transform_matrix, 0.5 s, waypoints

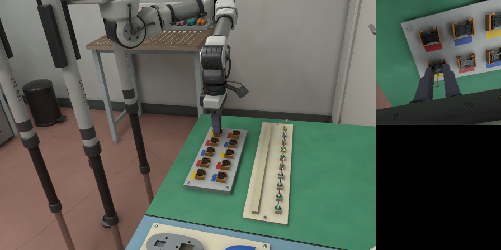R 549 -98 838, 1 1 -100, 0 -100 -1, 18. Base. Camera 752 -934 1346, -29 82 -50, 95 29 -8
matrix: 1.000 0.000 0.007 0.549 0.000 -1.000 0.005 -0.098 0.007 -0.005 -1.000 0.838; gripper: 0.018
base: 0.000 0.000 0.000

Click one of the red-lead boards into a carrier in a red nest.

matrix: 1.000 0.000 0.007 0.564 0.000 -1.000 0.005 -0.099 0.007 -0.005 -1.000 0.868
